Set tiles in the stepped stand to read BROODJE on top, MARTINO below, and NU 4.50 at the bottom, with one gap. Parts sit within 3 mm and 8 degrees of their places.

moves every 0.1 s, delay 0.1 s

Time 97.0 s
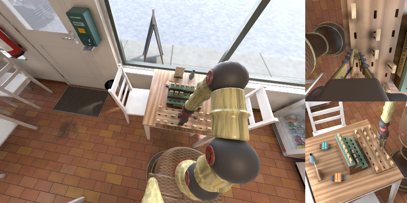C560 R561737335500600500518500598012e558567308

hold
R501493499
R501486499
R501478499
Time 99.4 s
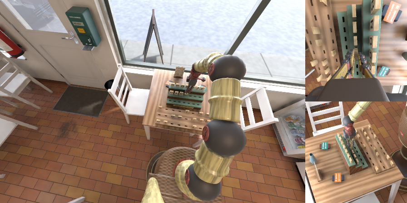C560 R580709401500600499518501598011e565573321

hold
R501499498
hold
hold
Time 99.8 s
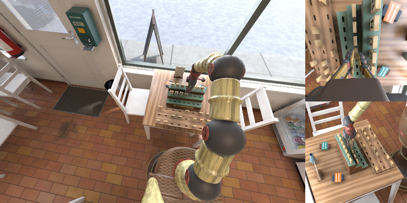C560 R580710401500600500518500598011e565573321

hold
R500499499
R500502499
R500504499
R501505499
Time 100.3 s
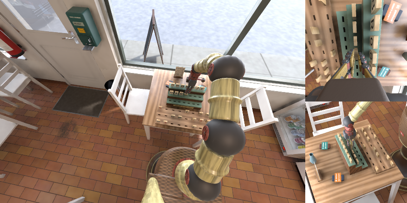C560 R580711401500600500518500598011e565574322

R501504499
R501504498
R501504498
R500505499
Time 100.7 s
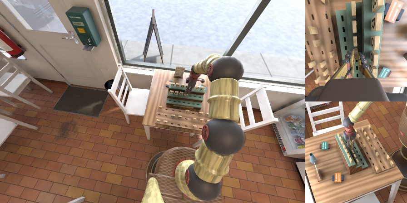C560 R580713401500600500518500598011e565575322

R500505499
R500504499
R501503499
R501501499
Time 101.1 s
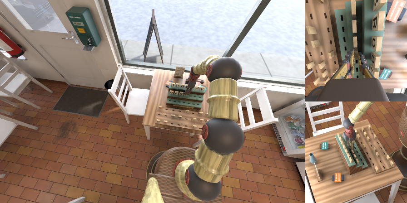C560 R580716401500600500518500598011e566577323

hold
hold
R501499499500500500510
R501499499500500500508e501500507
Re501500507
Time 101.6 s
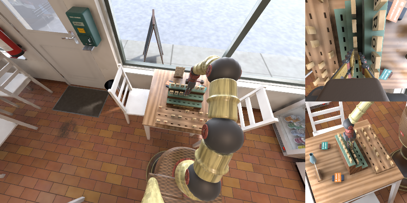C560 R580716401500600500518500598011e566577324

hold
hold
hold
R500495498
